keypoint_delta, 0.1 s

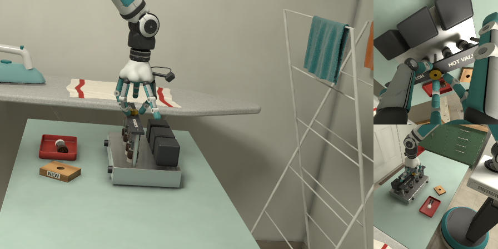R -98 423 1528, 0 100 0, -93 0 -36, 34, tips 0 -25 146, 113 -36 129, 15 20 147, -14 20 147, -113 -37 129. Camera 603, 4 28 96, 99 -14 0

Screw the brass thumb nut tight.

R500500500493500497507500503t500504500i500500500m498496500r503495500l500500500
